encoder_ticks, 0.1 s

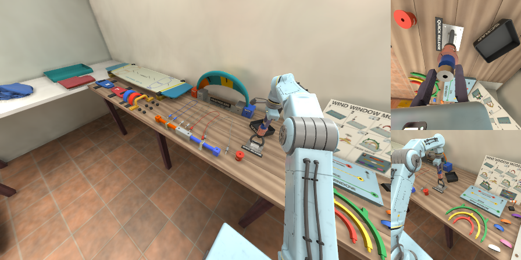R joints -28 49 -13 50 -21 99 56, 661 260 1018, -1 0 -100, 93 38 0, 38. Torso joints 467. Base. Camera 6 234 1459, 58 44 -69, 60 -80 0
1726,2605,1904,2615,1814,3174,2687,38,467,0,0,2048

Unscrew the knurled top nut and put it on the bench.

1706,2606,1832,2624,1866,3181,2960,38,467,0,0,2048
